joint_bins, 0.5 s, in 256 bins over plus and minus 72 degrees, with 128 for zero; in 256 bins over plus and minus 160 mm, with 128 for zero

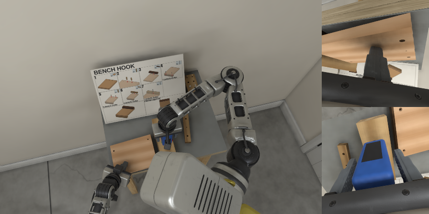R joints 89 57 -89 129 90 -91 113, 334 -192 166, 0 0 -100, 65 76 0, 64. L joints 59 37 -87 101 73 -34 -14, 435 -12 41, 20 -70 -69, 96 27 0, 0. Torso joints 469. Base. Camera 120 143 1253, 26 -36 -90, -81 -58 0

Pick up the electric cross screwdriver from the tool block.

128 128 128 128 128 128 129 74 128 128 128 128 128 128 128 1 128 128 128 128
